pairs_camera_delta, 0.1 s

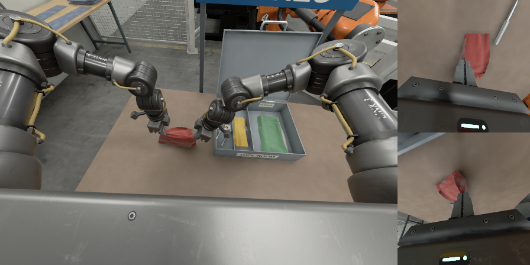R -12 19 632, -43 42 80, -16 83 -53, 2. L -168 -3 645, 0 53 85, 15 -84 52, 2. Base. Head 2 58. Camera 1493, 0 -53 -85

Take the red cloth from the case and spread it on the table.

R: position x=-2 y=+25 z=+6 rotation rx=+0.2 ry=+0.6 rz=-0.4 grip=-2 | L: position x=-3 y=+25 z=+6 rotation rx=-0.5 ry=+0.4 rz=-0.3 grip=-2 | head pan=+0.1 tilt=+0.0
